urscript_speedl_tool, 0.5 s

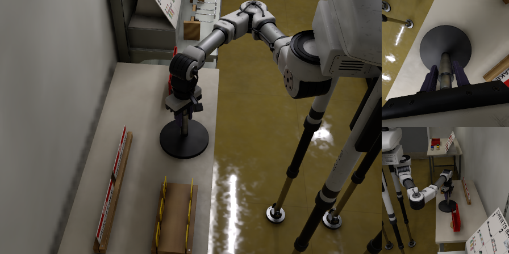R -15 981 851, 0 100 -1, -73 0 -69, 35. Base. Camera 1845, 1 77 64, 100 -1 0

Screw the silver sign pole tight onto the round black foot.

speedl(in_tool([-0.002, 0.001, 0.000, 0.00, 0.00, -2.04]), a=5)
rq_move(173)
set_base([0.000, 0.000, 0.000])
